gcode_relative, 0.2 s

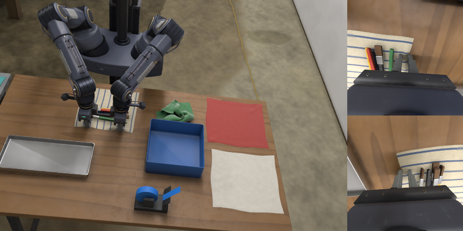R 562 -76 14, -2 0 -100, -100 0 2, 15. L 564 69 13, -2 0 -100, 100 0 -2, 15. Base. Camera 1624 181 1248, -68 7 -73, -3 99 12

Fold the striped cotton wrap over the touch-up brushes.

T1 G91 G1 X-3.0 Y-0.2 Z0.4 A0.2 B-0.1 C0.0 S11.6
T2 G91 G1 X-2.8 Y0.3 Z0.4 A0.0 B0.2 C0.0 S12.4
